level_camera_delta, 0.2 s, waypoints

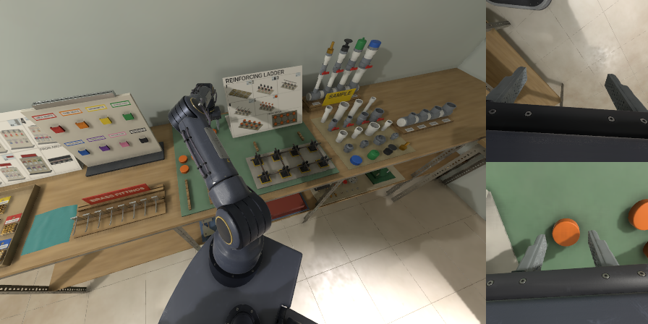R -168 696 721, 0 100 0, -96 0 -28, 58. L -462 481 -264, 0 100 0, -41 0 -91, 110. Base. Head -66 54. Camera 745, 0 81 58, 100 0 0

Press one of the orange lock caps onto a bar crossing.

R501518500 L500500500500500500500 B500500500
